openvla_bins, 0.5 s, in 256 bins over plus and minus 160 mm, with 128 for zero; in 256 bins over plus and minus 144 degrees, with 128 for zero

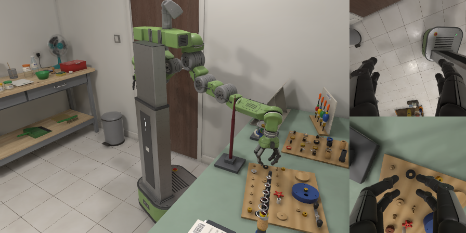R 462 225 1306, 2 90 43, 100 -3 1, 36, tips 18 -26 146, 18 26 147, -18 26 146, -18 -26 146. L -302 -225 2204, 3 91 41, 58 32 -75, 126, tips 18 74 147, 18 -74 147, -18 -74 147, -18 74 147. Base. Camera 820, -3 -91 -41

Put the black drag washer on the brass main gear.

128 131 128 128 128 128 73 128 128 128 128 128 128 128 128 128 128 128 128 128 128 128 128 128 128 255 128 128 128 128 128 128 128 128 128 128 128 128 128 128 128
